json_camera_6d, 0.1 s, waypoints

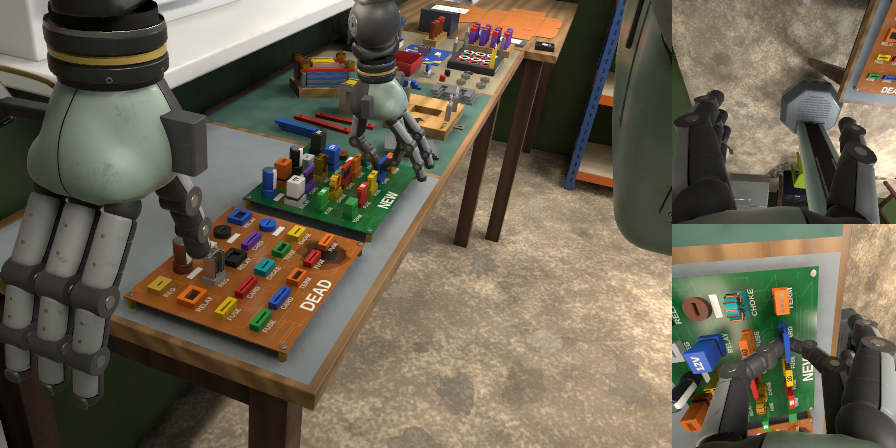R 75 -104 1053, 8 85 53, 92 14 -36, 0, tips 0 -6 143, 23 78 145, 0 9 145, -23 77 145. L -130 45 406, -8 86 51, 36 -45 82, 126, tips 0 76 145, 23 -74 147, 0 -74 147, -23 -74 147. Base. Camera 471, 8 -86 -51
{"right": {"position": [0.075, -0.104, 1.053], "rotation": [0.384, -0.512, 0.768, 0.920, 0.144, -0.364], "gripper": 0.000, "thumb": [0.000, -0.006, 0.143], "index": [0.023, 0.078, 0.145], "middle": [0.000, 0.009, 0.145], "ring": [-0.023, 0.077, 0.145]}, "left": {"position": [-0.130, 0.045, 0.406], "rotation": [-0.932, -0.242, 0.270, 0.355, -0.451, 0.819], "gripper": 0.126, "thumb": [0.000, 0.076, 0.145], "index": [0.023, -0.074, 0.147], "middle": [0.000, -0.074, 0.147], "ring": [-0.023, -0.074, 0.147]}, "base": [0.000, 0.000, 0.000]}

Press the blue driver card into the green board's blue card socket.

{"right": {"position": [0.074, -0.096, 1.060], "rotation": [0.385, -0.511, 0.768, 0.920, 0.145, -0.364], "gripper": 0.000, "thumb": [0.000, 0.015, 0.130], "index": [0.023, 0.079, 0.145], "middle": [0.000, -0.026, 0.123], "ring": [-0.023, 0.077, 0.145]}, "left": {"position": [-0.130, 0.045, 0.406], "rotation": [-0.932, -0.243, 0.270, 0.355, -0.450, 0.819], "gripper": 0.126, "thumb": [0.000, 0.076, 0.145], "index": [0.023, -0.074, 0.147], "middle": [0.000, -0.074, 0.147], "ring": [-0.023, -0.074, 0.147]}, "base": [0.000, 0.000, 0.000]}
